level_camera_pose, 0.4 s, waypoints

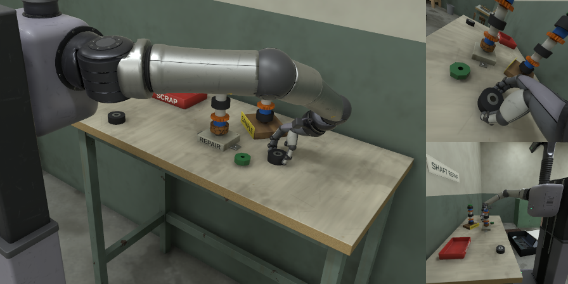R 194 580 995, -32 94 -13, -38 0 92, 46, tips 12 9 104, 20 68 105, 5 68 105, -9 37 47. Base. Camera 1396, 2 48 87, 100 -4 0
R548645499468594487462500592046t500500500i500500500m500500500r500500500 B500500500

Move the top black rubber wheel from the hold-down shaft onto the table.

R542631504468594487462500592060t500493500i500507500m500508500r500498505
